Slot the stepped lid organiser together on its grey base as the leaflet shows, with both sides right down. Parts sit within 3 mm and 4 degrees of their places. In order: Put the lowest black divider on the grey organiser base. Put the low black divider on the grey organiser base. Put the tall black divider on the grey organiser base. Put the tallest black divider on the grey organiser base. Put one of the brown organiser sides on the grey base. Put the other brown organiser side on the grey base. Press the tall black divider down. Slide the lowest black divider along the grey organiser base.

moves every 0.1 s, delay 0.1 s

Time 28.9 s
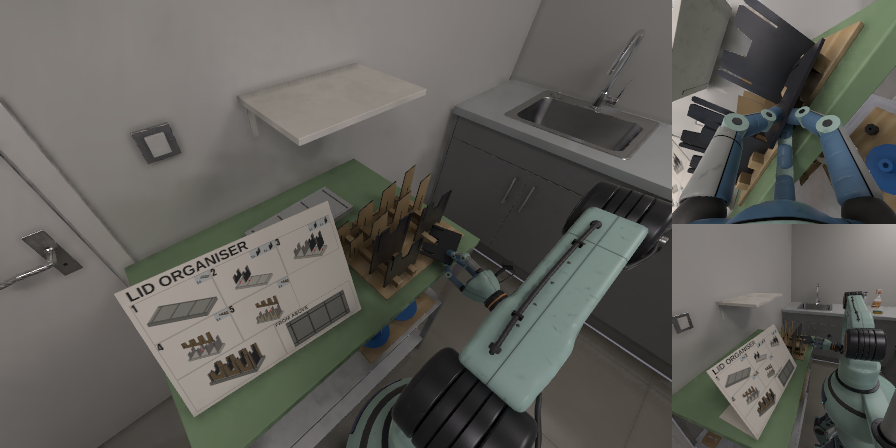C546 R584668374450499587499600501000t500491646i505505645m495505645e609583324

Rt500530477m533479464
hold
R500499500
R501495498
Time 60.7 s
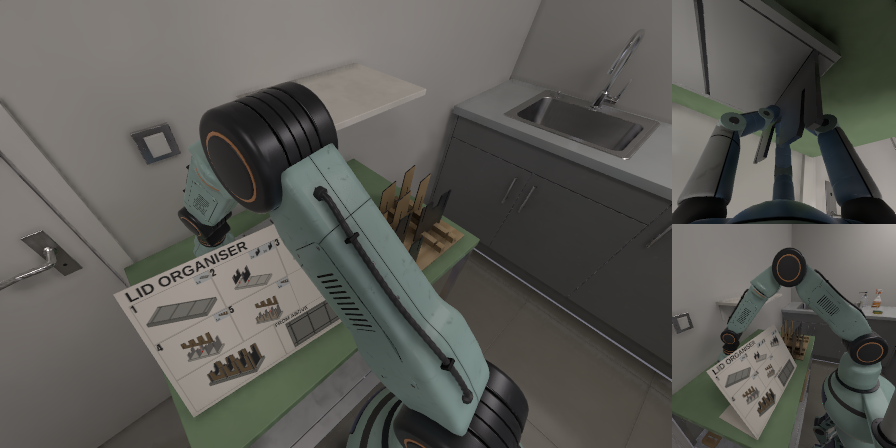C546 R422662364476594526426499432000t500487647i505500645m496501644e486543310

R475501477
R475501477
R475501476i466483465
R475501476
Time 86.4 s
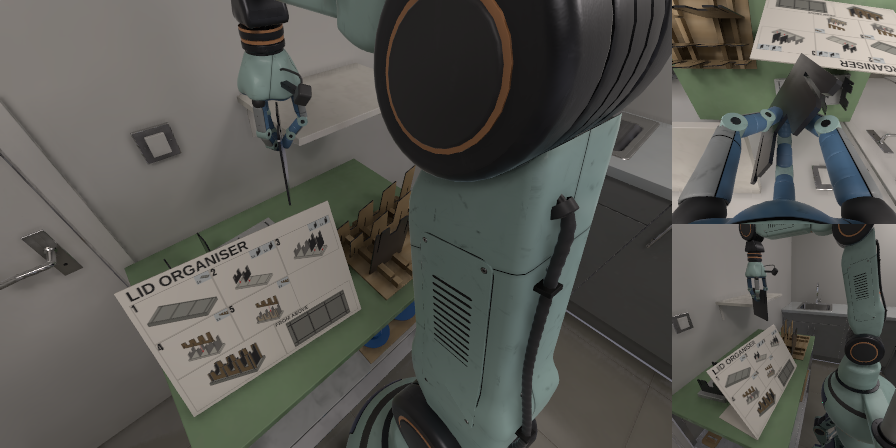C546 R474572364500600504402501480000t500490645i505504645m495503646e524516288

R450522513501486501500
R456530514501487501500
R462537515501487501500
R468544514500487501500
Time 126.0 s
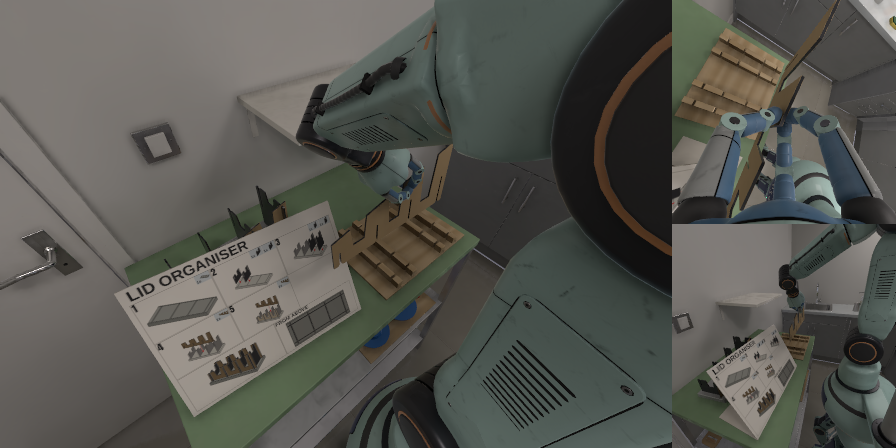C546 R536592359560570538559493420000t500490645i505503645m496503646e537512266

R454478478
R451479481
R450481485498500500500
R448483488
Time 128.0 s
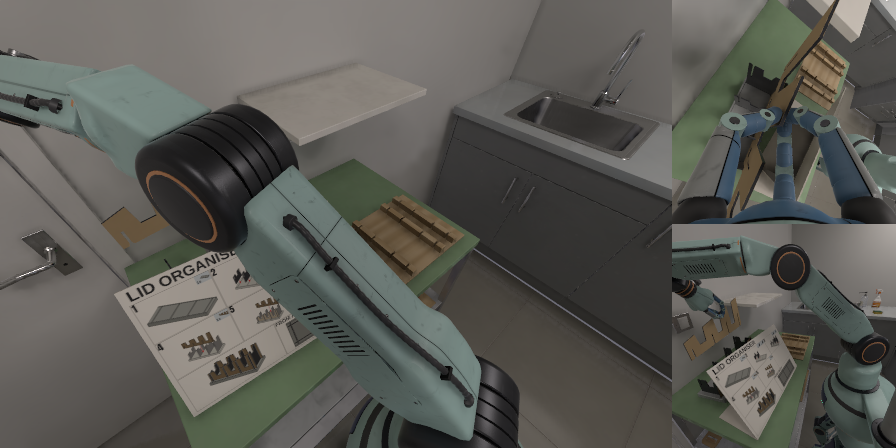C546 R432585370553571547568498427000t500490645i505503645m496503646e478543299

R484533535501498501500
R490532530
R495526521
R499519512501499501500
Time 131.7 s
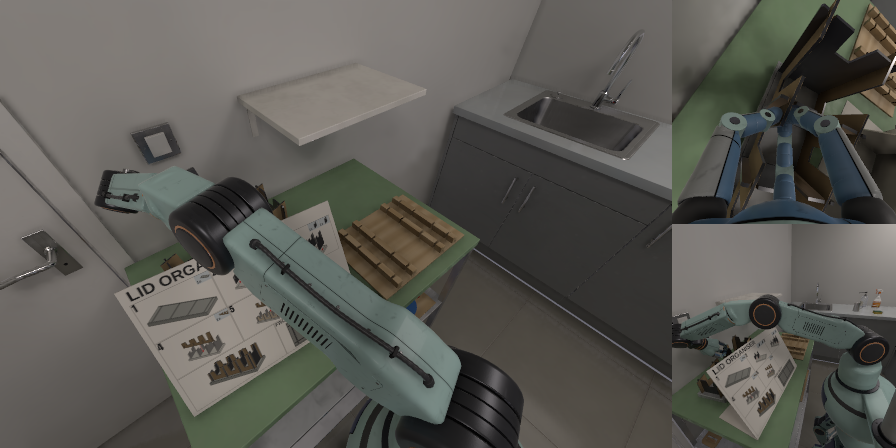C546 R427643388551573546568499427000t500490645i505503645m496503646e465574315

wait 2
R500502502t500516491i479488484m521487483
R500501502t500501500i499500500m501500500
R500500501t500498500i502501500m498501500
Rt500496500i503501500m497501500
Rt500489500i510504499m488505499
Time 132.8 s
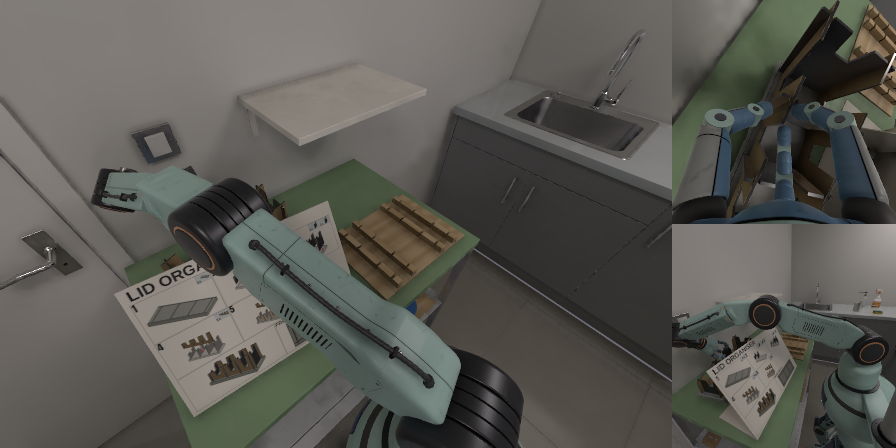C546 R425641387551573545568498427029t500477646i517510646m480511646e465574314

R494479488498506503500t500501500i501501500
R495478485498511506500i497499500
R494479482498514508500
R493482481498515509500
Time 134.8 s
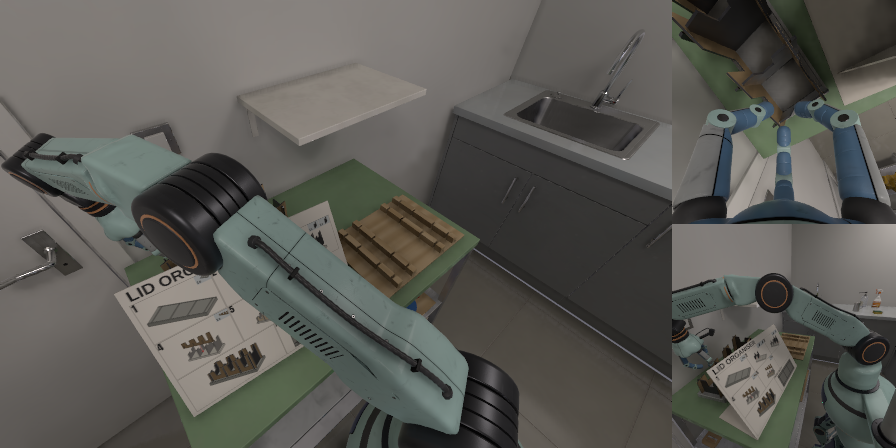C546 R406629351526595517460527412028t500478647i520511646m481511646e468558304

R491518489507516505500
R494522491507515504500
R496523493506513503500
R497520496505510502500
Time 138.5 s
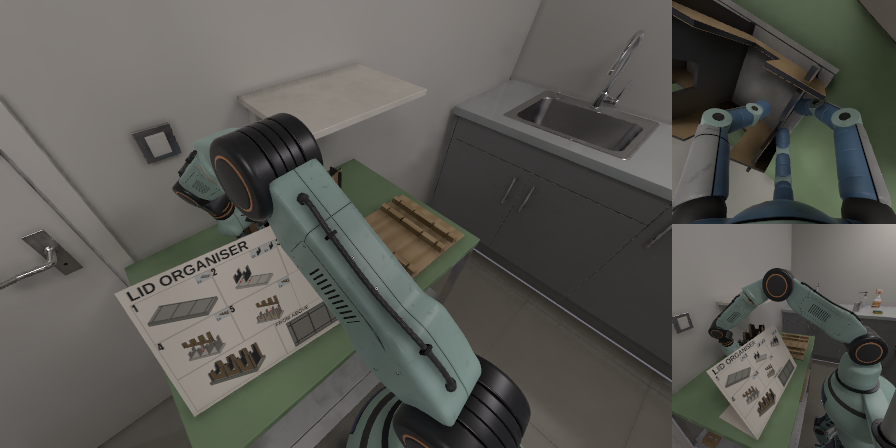C546 R445660385524594524433534434034t500474647i522510646m477511646e483554320

R513499511i499495499
R508499508i499496499m501492498
R505500505i500496499
hold
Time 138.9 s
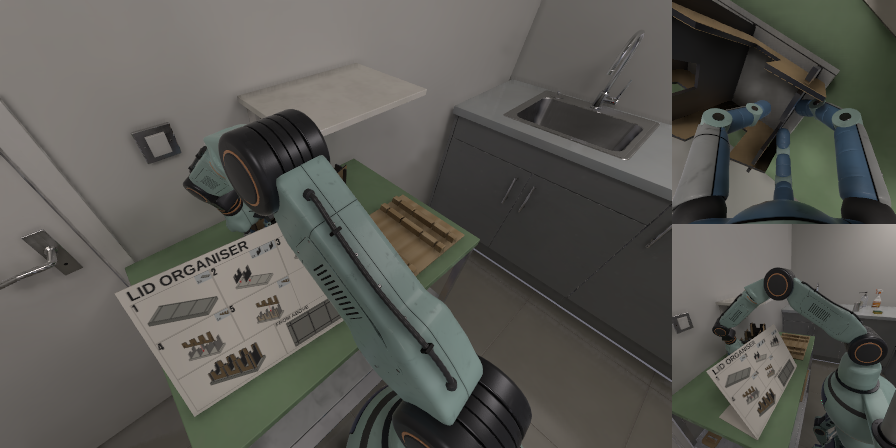C546 R448660388524594524434535434035t500474647i522511646m477512646e485554322

Ri500496499
R503499503i500497500m501492499
R499497500
R496492496i500497500
R496482496i500499500
R498472498i500503500m501496499
R499466498i500504500m500497499
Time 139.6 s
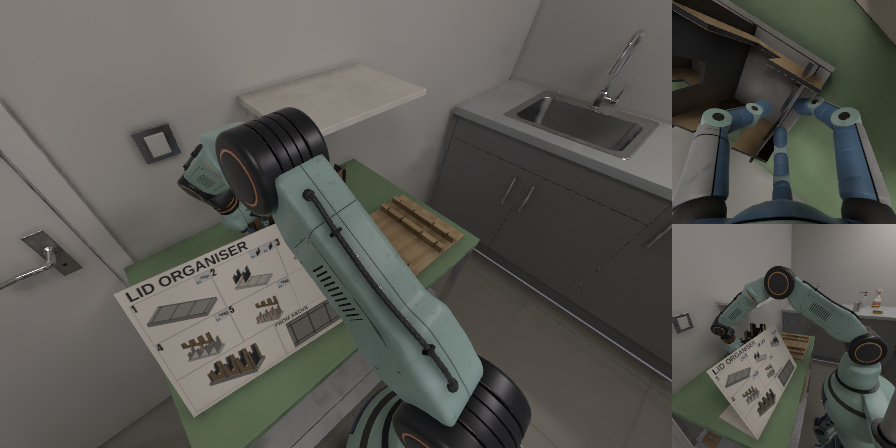C546 R447656387525594525434535434033t500474647i522508646m477507646e485552320

R498464496m500502500
R497461492m500507501
R496459489m500508501
R495460487
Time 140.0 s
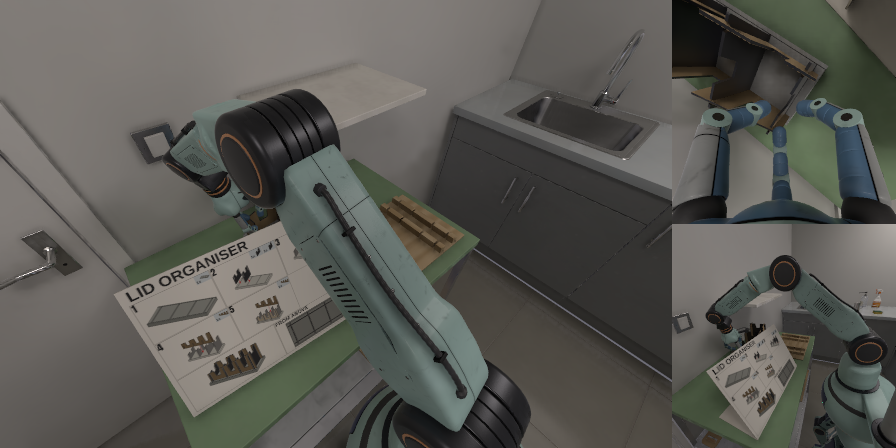C546 R446640385525594525433535434033t500474647i522512646m478507646e488545315

R495463487
R496472490
R497481494
R498491497
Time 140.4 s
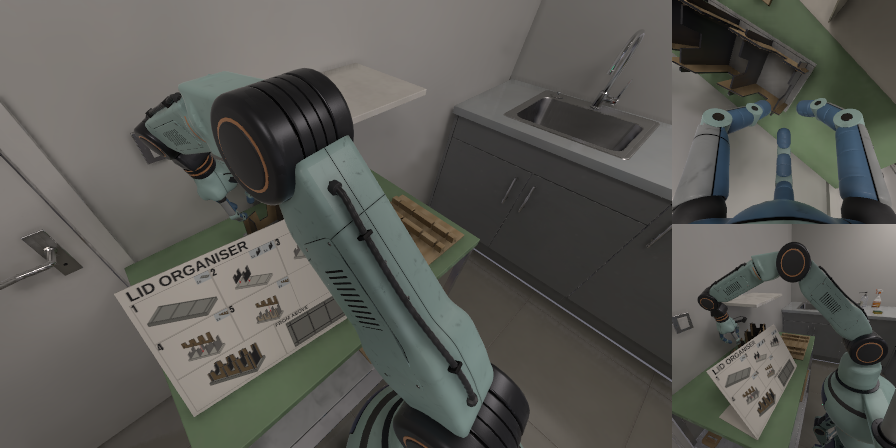C546 R444624379525594525433535434035t500474647i522512646m478513646e491539310

hold
R500500500
hold
hold
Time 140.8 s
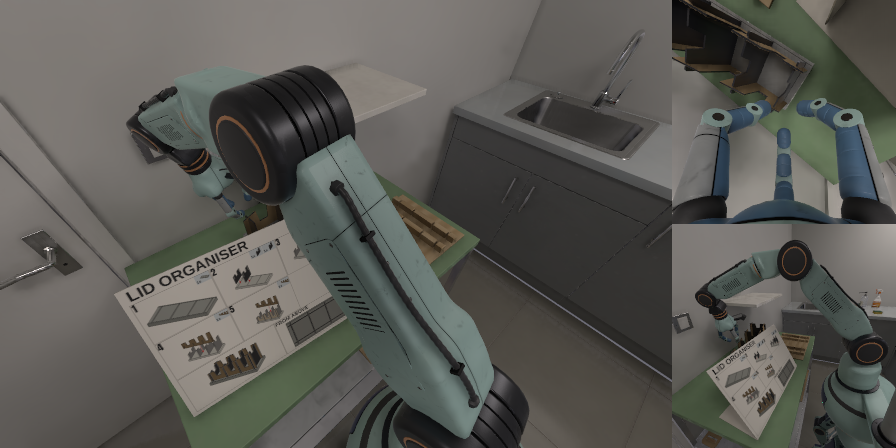C546 R443622379525594525433535434035t500474647i522512646m478513646e491538309

hold
hold
hold
hold
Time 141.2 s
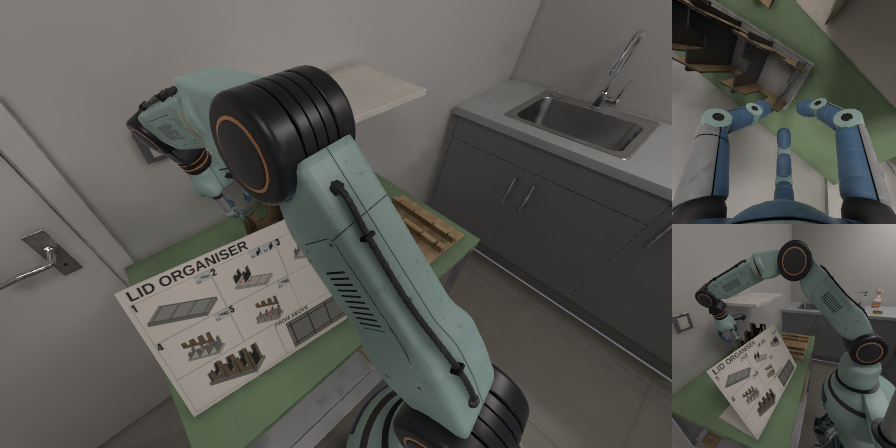C546 R443622379525594525433535434035t500474647i522512646m478513646e491538309

hold
hold
hold
hold
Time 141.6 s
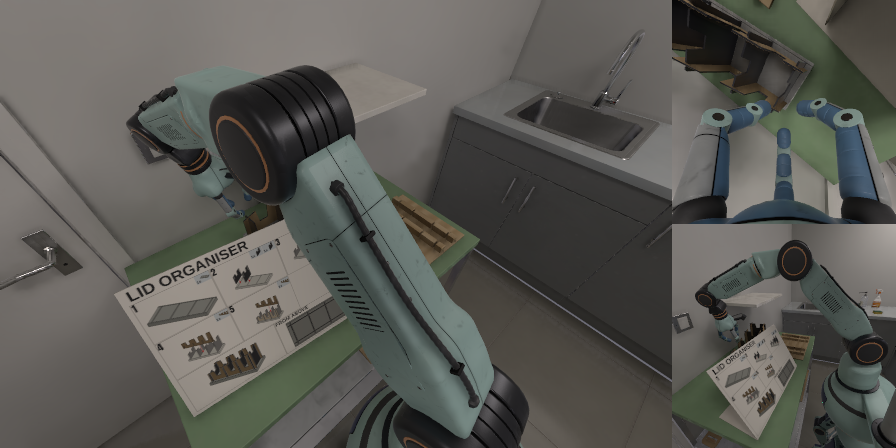C546 R443622379525594525433535434035t500474647i522512646m478513646e491538309

done
